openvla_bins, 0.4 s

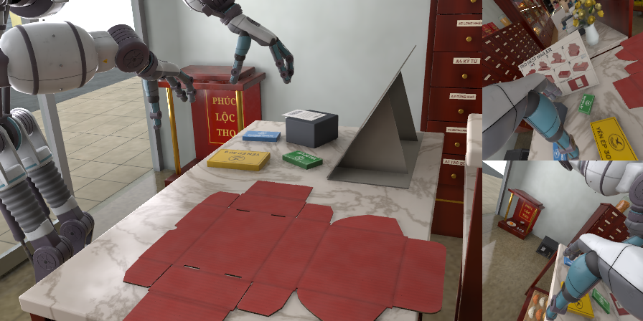R -184 -138 1280, 18 81 55, 45 -57 69, 119, tips 21 -14 152, 30 130 154, 6 130 154. L 52 -223 1288, 6 93 36, -99 0 15, 119, tips 22 14 152, 30 -130 154, 6 -130 154. Base. Camera 482, -6 -93 -36

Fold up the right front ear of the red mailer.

128 128 128 128 128 128 255 128 128 128 128 128 128 128 128 128 128 128 128 128 128 128 255 128 128 128 128 128 128 128 128 128 134 118 126
